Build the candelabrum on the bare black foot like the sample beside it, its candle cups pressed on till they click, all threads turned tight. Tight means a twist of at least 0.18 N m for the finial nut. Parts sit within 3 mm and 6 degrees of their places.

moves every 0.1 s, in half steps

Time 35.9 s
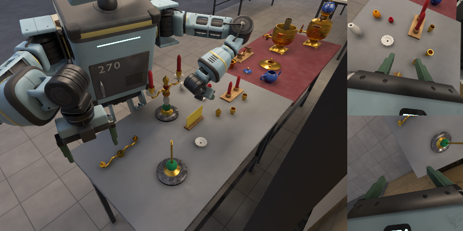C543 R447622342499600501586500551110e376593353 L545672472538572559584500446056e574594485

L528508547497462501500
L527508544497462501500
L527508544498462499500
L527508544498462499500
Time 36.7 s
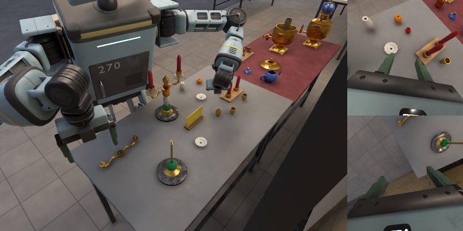C543 R447622342499600501586500551110e376593353 L557676491499574567600500502056e573596518

L510508537498462499500
L506508537498462499500
L502508536498462499500
L496508533496462498500
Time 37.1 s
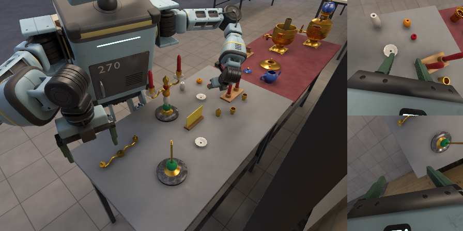C543 R447622342499600501586500551110e376593353 L558678498480575563595500530056e569596530

L490508533496462498500
L486508531498462499500
L483506530498462499500
L477506527498462499500
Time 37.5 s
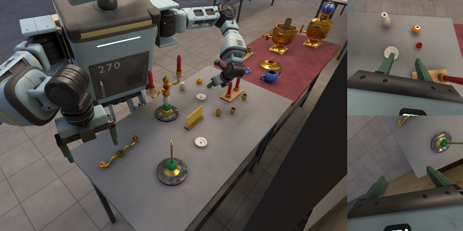C543 R447622342499600501586500551110e376593353 L556679505464577553583500556056e564596541

L473506527498462499500
L469508526499462497500
L464506523499462497500
L457506523499462497500
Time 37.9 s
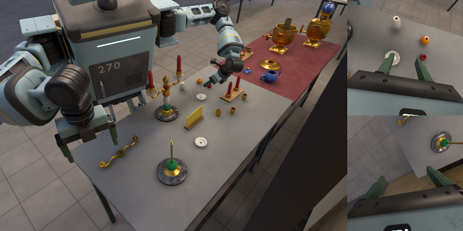C543 R447622342499600501586500551110e376593353 L549681511452578540564499577056e558596551

L455506522499462497500
L452506520498462499500
L450506520498462499500
L450506520499462497500
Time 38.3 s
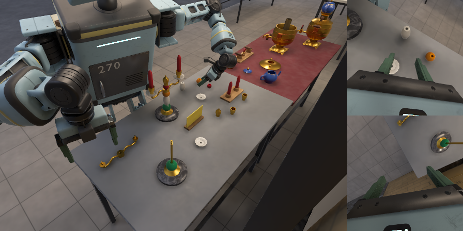C543 R447622342499600501586500551110e376593353 L539682516444579524539499592056e548594562

L450506520499462497500e439494550
L449506522499460497500e429494552
L452506520499460497500
L452504520499462497500
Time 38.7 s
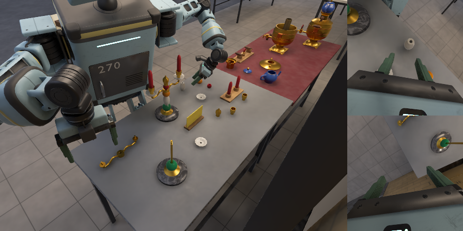C543 R447622342499600501586500551110e376593353 L528683520441580507511499599056e534592572

L453504519499462497500
L453506519499464497500
L455506518501466498500e450468520
L468504514501472498500e470466509
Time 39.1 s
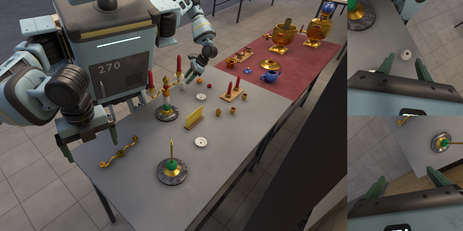C543 R447622343499600501586500551110e376593353 L518685524443581491484500599056e521588578

L481502509501482498500e483474504
L491500505500492500500e493488501
hold
hold
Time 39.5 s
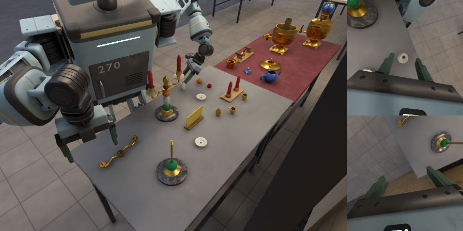C543 R447622342499600501586500551110e376593353 L516685526444582486475500597056e519584579

hold
Le505494498
L500500500e511488494
Le516486494
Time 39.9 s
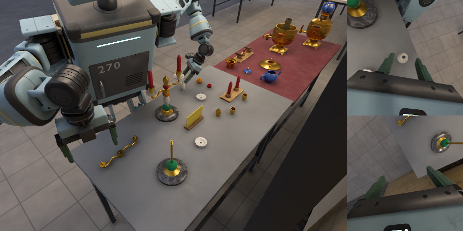C543 R447622342499600501586500551110e376593353 L516685526444582486475500597056e520583578

hold
Le508494497
L499502502
hold
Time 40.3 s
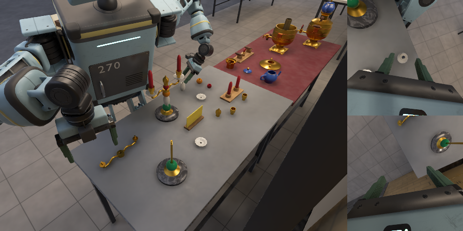C543 R447622342499600501586500551110e376593353 L516685526444581486475500597056e522581577

hold
L498510499
L495522496501500498500
L492538494
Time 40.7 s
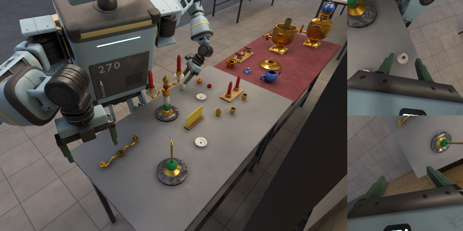C543 R447622342499600501586500551110e376593353 L515687525444582486475499597056e523583577

L488548493
L489546495
L490540498
L490532498
